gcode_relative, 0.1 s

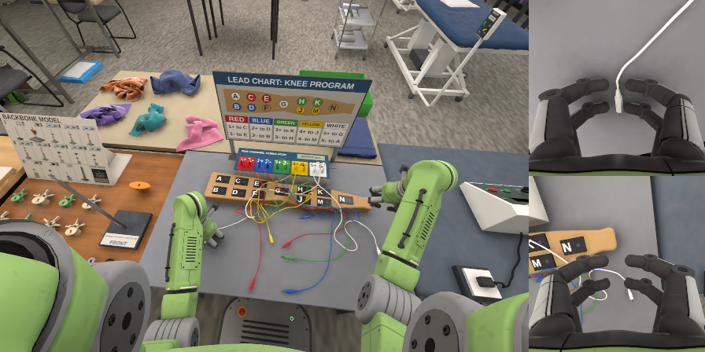R 489 -361 895, 25 -5 -97, -18 -98 0, 20, tips 19 -17 131, 18 18 131, -18 18 131, -18 -18 130. L 346 245 757, 0 0 -100, -40 -92 0, 19, tips 19 17 130, 18 -18 130, -18 -18 131, -18 18 130. Base. Camera 103 7 1543, 57 6 -82, 11 -99 0

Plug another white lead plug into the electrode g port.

T1 G91 G1 X0.0 Y0.0 Z0.0 A0.0 B0.0 C0.0 S19.3
T2 G91 G1 X3.1 Y-2.0 Z0.1 A0.0 B0.0 C0.0 S19.9
